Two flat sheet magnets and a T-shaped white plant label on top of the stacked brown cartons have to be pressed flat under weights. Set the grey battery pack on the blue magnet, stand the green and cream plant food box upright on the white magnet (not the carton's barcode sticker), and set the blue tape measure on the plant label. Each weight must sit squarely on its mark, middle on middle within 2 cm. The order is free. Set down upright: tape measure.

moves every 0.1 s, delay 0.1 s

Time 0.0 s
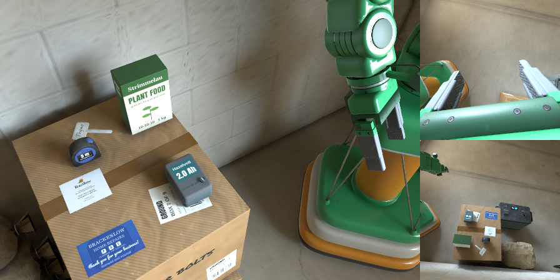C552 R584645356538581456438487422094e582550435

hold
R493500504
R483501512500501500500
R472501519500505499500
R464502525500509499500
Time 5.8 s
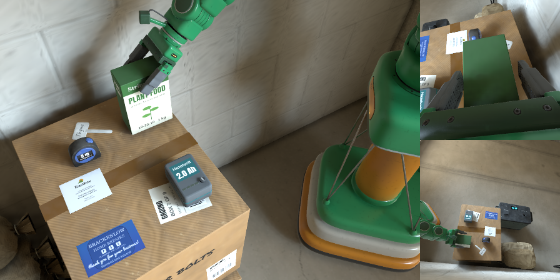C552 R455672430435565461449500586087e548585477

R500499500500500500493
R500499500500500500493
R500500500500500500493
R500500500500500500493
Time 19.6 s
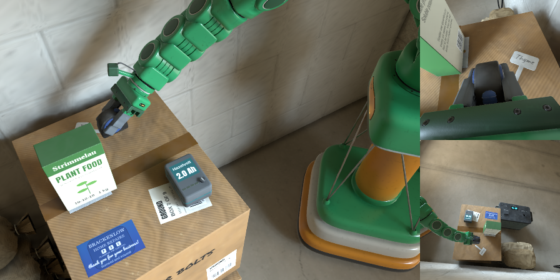C552 R434694411433560456445500583036e531610442

R490497504500504500500
R487497507500508500500
R486498508500512500500
R486499507500515500500
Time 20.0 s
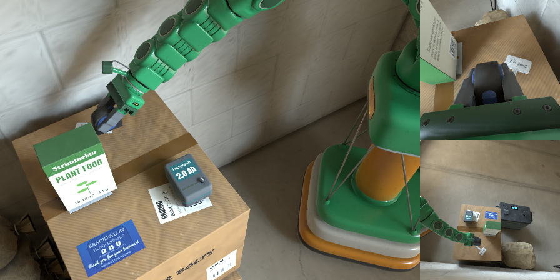C552 R429693413429560463454500589036e529609441

R484500508500517500500
R484500508500517500500
R484499508500516501500
R486498508500516501500
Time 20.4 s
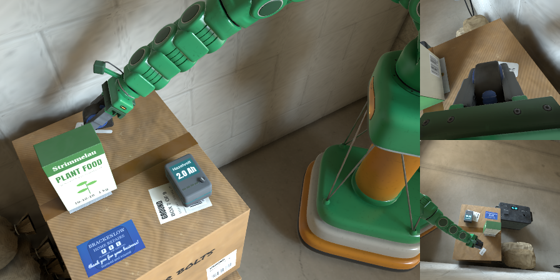C552 R422694417422560482477500597036e527611435

R487498506500515501500
R489501506500513500500
R492505505500511500500
R494509505501509500500
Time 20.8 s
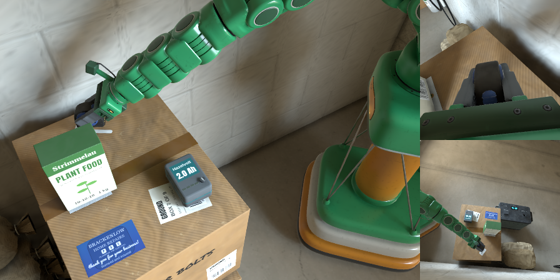C552 R417695420420560498497500600036e525614431

R495513501500506501500
R495514502500504501500
R498515501
R500513501
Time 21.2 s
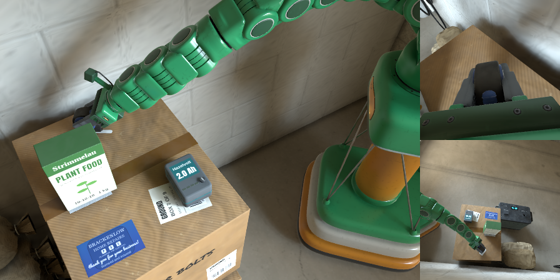C552 R415701421420560503503499600036e523622432

R500508500
R500503500
hold
R500500499
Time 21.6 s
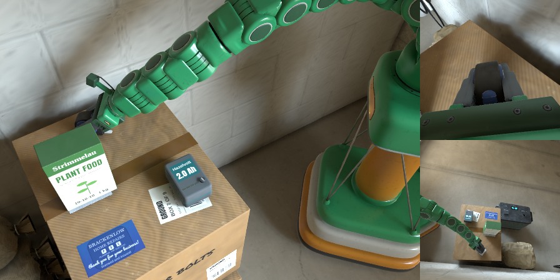C552 R415704421420560503503499600036e523625433

hold
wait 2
R499500499500500500538
hold
R500500500
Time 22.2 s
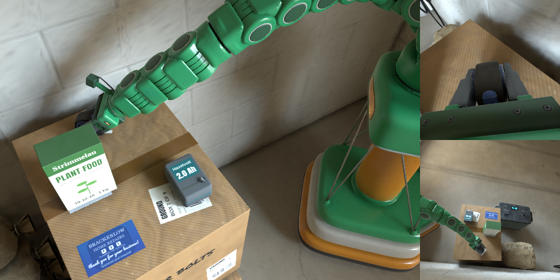C552 R415704421420560503503499600059e523625433

hold
hold
hold
R501498500
R506492500
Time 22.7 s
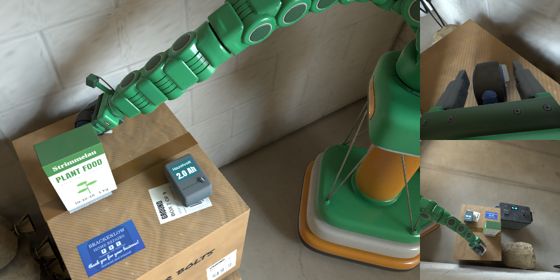C552 R415704421420560503503499600074e523625433

R512485499
R519478498
R525476498
R533480493500504499500
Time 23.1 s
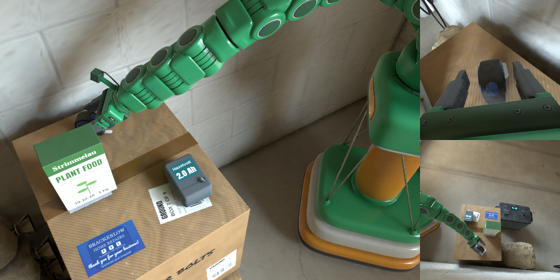C552 R421696420420559503503499600074e531615427

R541488486499508499500
R544495483500513499500
R541499482500517499500
R540505478500518499500
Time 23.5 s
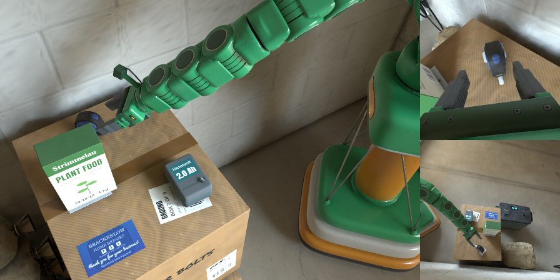C552 R439691415421560514517500599074e547609407

R537504476500519499503
R536503474500519499500
R536502473500519499507
R536501472500519499500
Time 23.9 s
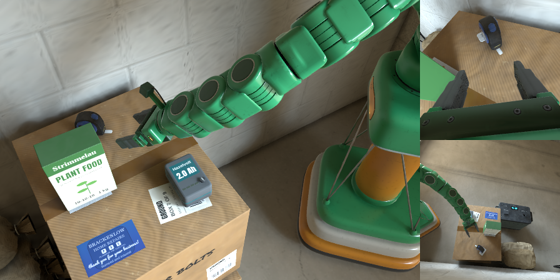C552 R454692404427560534543501590083e555608389

R535500470500520499507
R534499470500519498500
R534497470500519498500
R534495470500519499500
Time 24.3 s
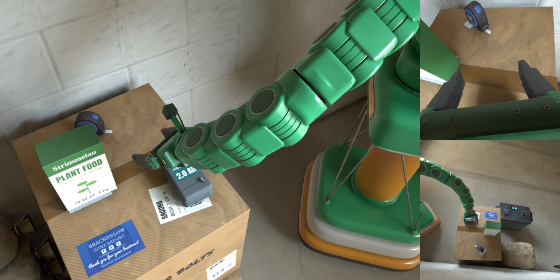C552 R470691392440561552566501575091e559608376

R534494470500519500500
R534496471500517499500
R533499472500514499500
R525506479500509499500
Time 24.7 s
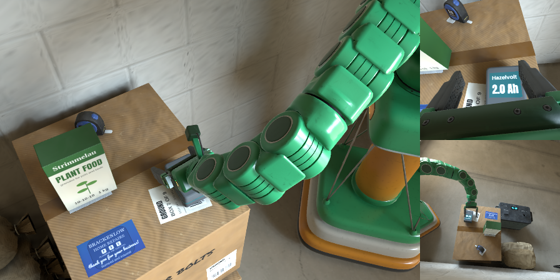C552 R484689379455561565583501556091e561610367

R517515490501505499500
R509513496
hold
R500501500
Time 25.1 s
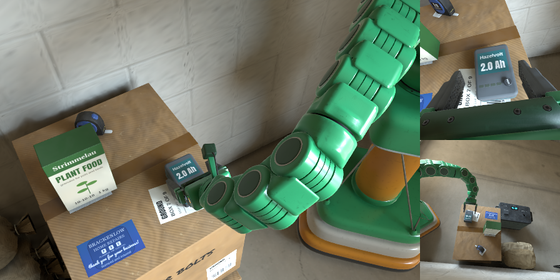C552 R491693374460561568586500551091e561614365

hold
hold
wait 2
R500500502
R499500504
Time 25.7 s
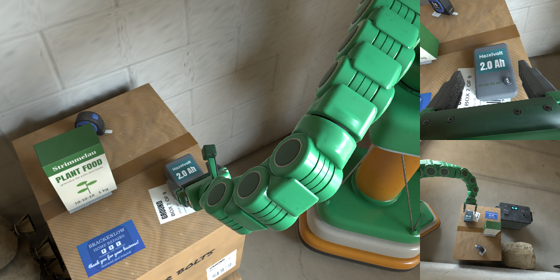C552 R490693375460561568586500551091e561614365

hold
hold
hold
R498505506
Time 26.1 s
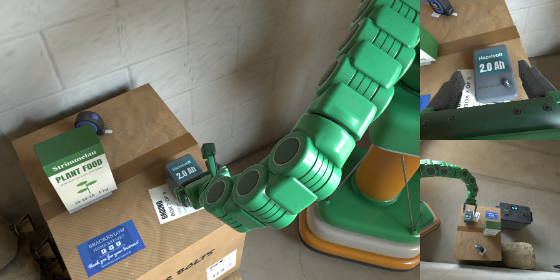C552 R490693375460561568586500551091e561614365

R496511513
R495514514
R495516511
R495515509
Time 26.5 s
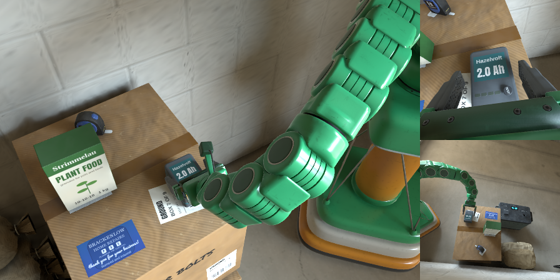C552 R488698380460561568586500550091e558617368

R495513508
R497511506
R498509505
hold
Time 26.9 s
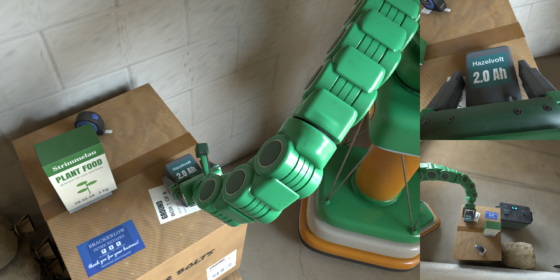C552 R486704383460561568586500551091e556620369

hold
R500500500500500500493
hold
R500500500500500500493
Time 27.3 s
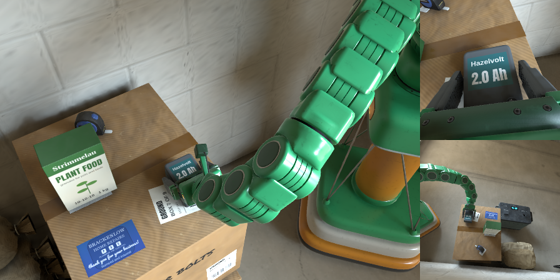C552 R486705384460561568586500551085e556621369

R501499500500500500493
hold
R500499500500500500493
hold
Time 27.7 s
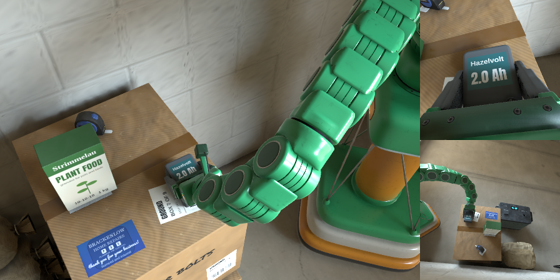C552 R486705384460561568586500551080e556620369

hold
R500498500
R500494500e501498503
R500488500
R499483499
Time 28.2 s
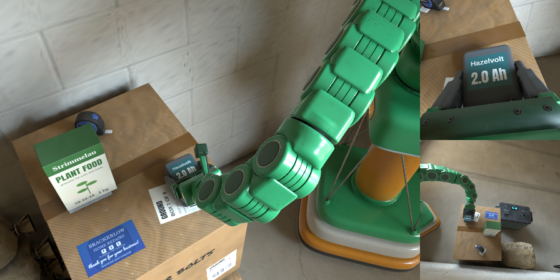C552 R486703384460561568586500551080e557619370

R497479497
R495481495
R494486495
R496492496
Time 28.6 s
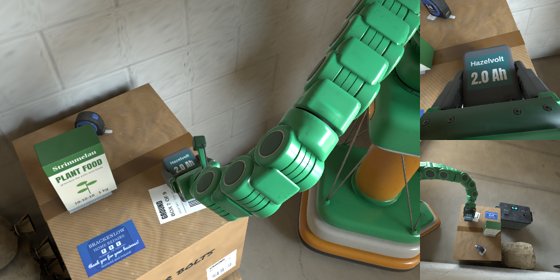C552 R484695382460561568586500550080e556615370

hold
hold
hold
R492497493500498500500
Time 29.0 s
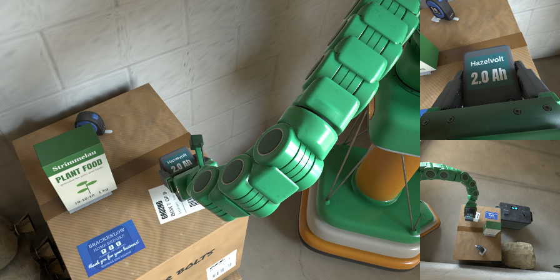C552 R484694382460561568586500551080e556615370

R485496486500494500500
R483497484500489500500
R483499485500485500500
R483500485500483500500
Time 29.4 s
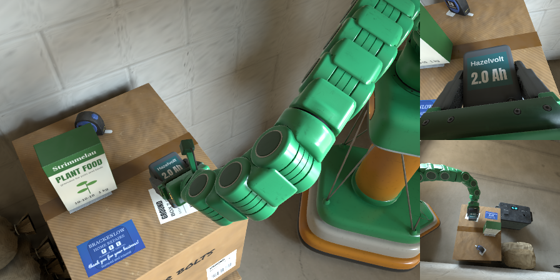C552 R477693375450561561578500563080e555616370

R485500485500482500500
R484499483500480501500
R484498484500480501500
R484498486500481500500e506489500
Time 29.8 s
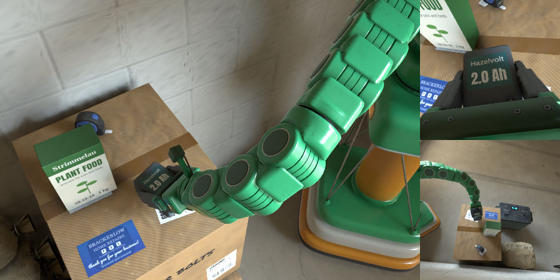C552 R469694368435561545557500582080e559614370

R485499485500481500500e504489500
R487500484500481499500
R486499484500480500500
R485498484500480500500
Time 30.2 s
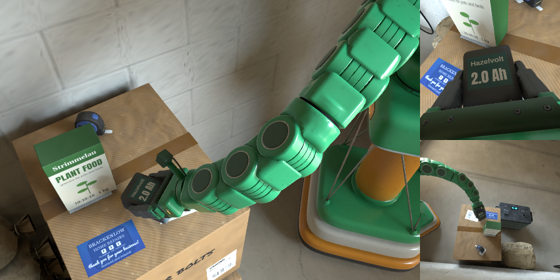C552 R463694361425561525531500595080e559611372

R486499485500481500500
R487499485500481500500
R487499484500480500500
R487499484500480500500
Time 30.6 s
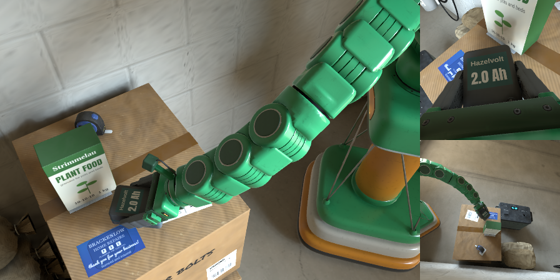C552 R456694353421561503503499600080e557611377

R487499485499480500500
R488499485499481500500
R488499485500482500500
R489500486500483500500
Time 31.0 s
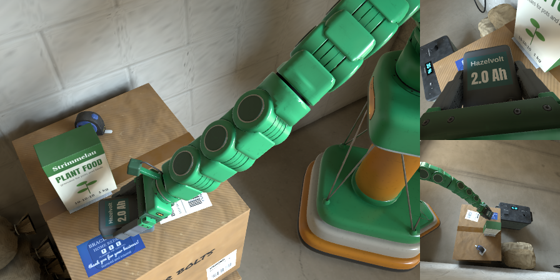C552 R451694346423561480475499597080e550611384

R489500488500484500500
R489500488500485500500
R489502487499487500500
R489509488499491500500
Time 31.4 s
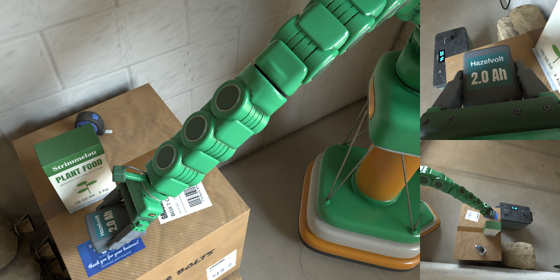C552 R446696340430561464454500589080e540612390

R490515490500494500500
R493516493
R496514497
R499512499
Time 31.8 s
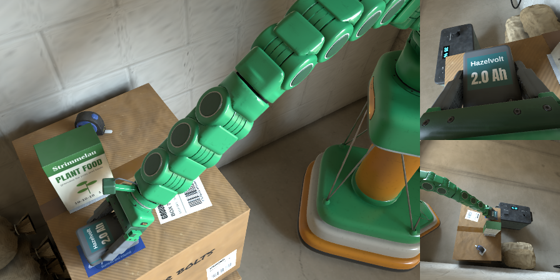C552 R443703337432562461450499586080e534619390

R500508500
R501503499
hold
hold
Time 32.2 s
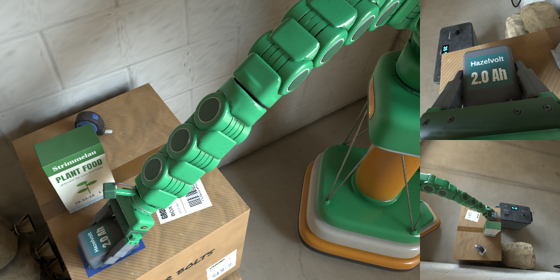C552 R443705337432562460450500586080e534621391

R500501500
R500502500
hold
R499502500500500501513
hold
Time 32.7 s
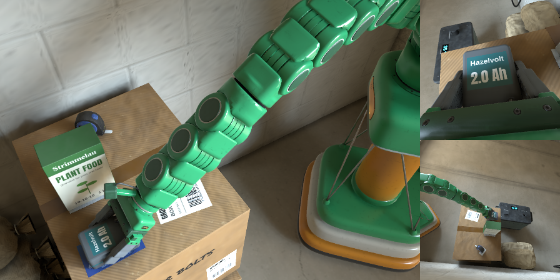C552 R443705337432562460449500586081e534622392

R499500499500500500500
hold
R501498500
R504492503
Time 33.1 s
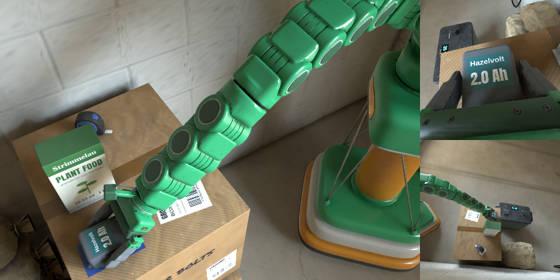C552 R443706337432562460449500586093e534622391

R509485506
R515478508
R518473510
R520467512
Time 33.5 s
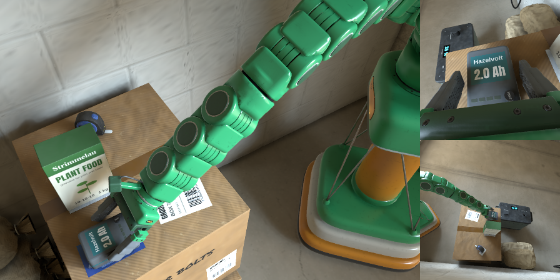C552 R447698339432561460449500586093e542613392

R520465513
R517464510
R514470507
R508475504
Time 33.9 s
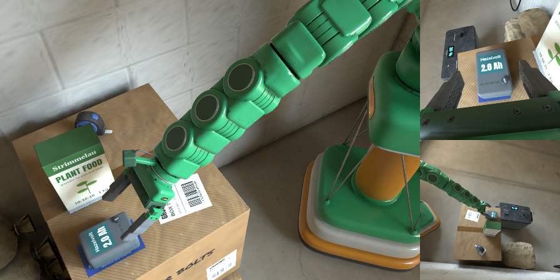C552 R455683344431561460450500586093e552599390

R504481503
R502489501
hold
hold
